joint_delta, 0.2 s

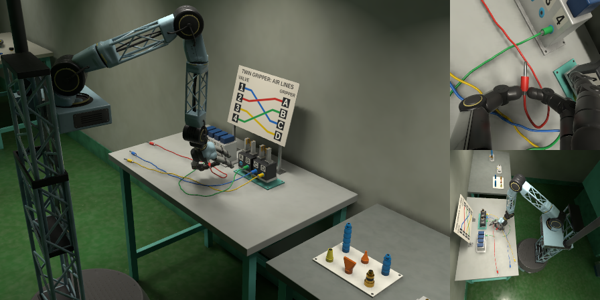R joints 23 63 1 120 -55 -36 53, 632 -90 65, 46 34 -82, 85 -43 30, 8, tips 0 -17 159, 30 96 176, 0 14 160, -30 96 176. Torso joints 749. Base. Camera -449 -1943 1116, 48 77 -41, 85 -53 0

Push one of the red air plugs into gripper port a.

R454501478527672436440492t500513492i500499500m500480488r500499500 B500500500
